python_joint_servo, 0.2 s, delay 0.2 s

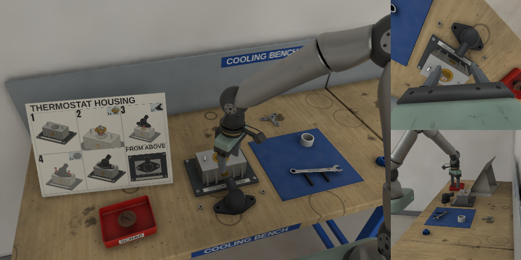R joints 7 30 43 113 -28 47 12, 448 218 976, 1 0 -100, -65 76 -1, 72. Torso joints 551. Camera -142 477 1657, 73 -19 -66, -26 -96 -1
arm.servo_j([0.115, 0.522, 0.758, 1.975, -0.496, 0.826, 0.216])
arm.gripper.move(0.072)
torso.move(0.551)

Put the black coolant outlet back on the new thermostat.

arm.servo_j([-0.038, 0.413, 0.608, 2.159, -0.383, 0.672, 0.812])
